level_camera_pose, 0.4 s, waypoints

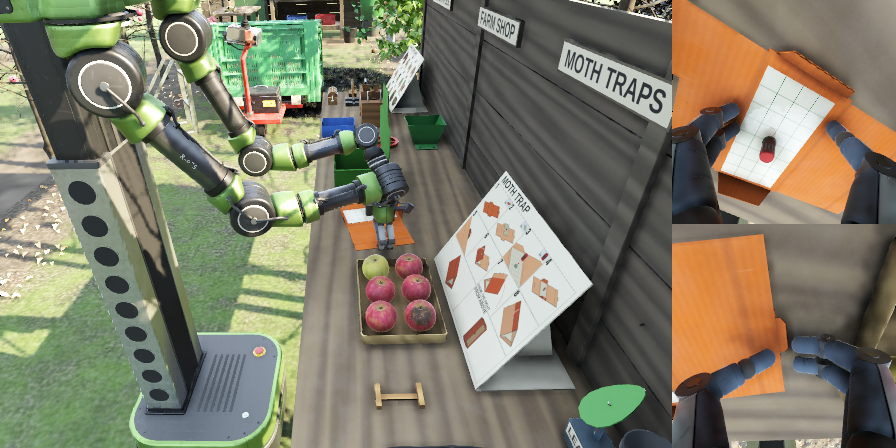R 110 718 1022, 1 100 -5, 16 -6 -98, 16, tips 0 -17 129, 12 16 130, -12 16 130. L 122 715 1217, 1 100 2, 57 1 -82, 95, tips 0 56 145, 12 -56 146, -12 -57 146. Base. Camera 732, -2 53 85, 100 3 0
R527679505501600495516494402016t500500500i500500500m500500500 L531679554501600502557501418095t500500500i500500500m500500500 B500500500

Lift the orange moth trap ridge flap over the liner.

R527683505499600504516504401015 L530683554500600500557500418080t500498501i500504501m500503501 B501499500
